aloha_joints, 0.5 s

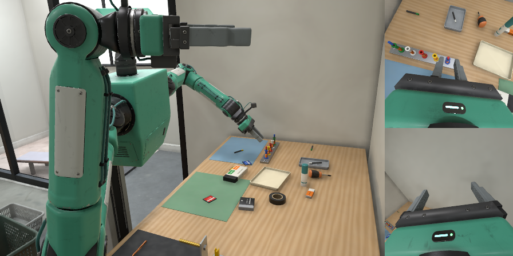R joints 43 61 31 112 -100 83 5, 483 -532 634, 96 27 -7, 27 -96 -5, 110. L joints 49 94 -76 127 34 -36 56, 498 458 119, 69 -3 -72, -11 -99 -5, 27. Torso joints 651. Base. Camera 532 -966 641, -24 92 -31, 97 24 -6
[0.853, 1.634, -1.326, 2.208, 0.601, -0.622, 0.978, 0.24, 0.748, 1.063, 0.544, 1.954, -1.737, 1.448, 0.093, 1.00, 0.651, 0.000, 0.000, 0.000]

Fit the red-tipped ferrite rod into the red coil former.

[0.832, 1.600, -1.352, 2.174, 0.534, -0.599, 1.087, 0.24, 0.748, 1.063, 0.545, 1.955, -1.736, 1.449, 0.093, 1.00, 0.652, 0.000, 0.000, 0.000]
